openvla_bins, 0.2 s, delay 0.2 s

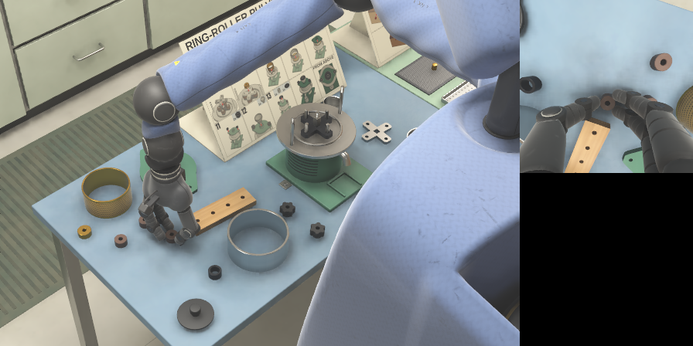R -188 126 1744, -1 70 71, -82 -41 40, 19, tips 0 -22 177, 15 19 179, -15 21 178. Base. Camera 1360, 1 -70 -71

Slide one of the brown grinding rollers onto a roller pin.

128 128 128 128 128 128 3 128 133 126 128 128 126 128 128 127 128 128 128
